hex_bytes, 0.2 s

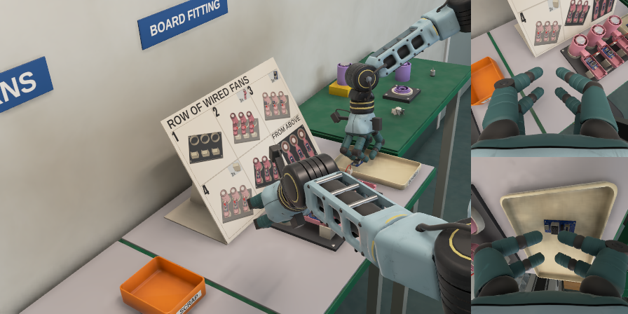R 271 736 1195, 0 97 -24, 69 17 71, 18, tips 19 -16 109, 19 18 109, -19 15 109, -19 -15 109. L 24 588 806, -24 71 66, 94 0 34, 18, tips 19 17 131, 19 -17 131, -19 -17 131, -19 17 131. Base. Camera 752, -4 50 86, 100 8 0

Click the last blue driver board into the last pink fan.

8017D67778148649E8DA18008008008007E47FD800800800800800800800800800800800800D64800800800800800800800800800800800800800800800
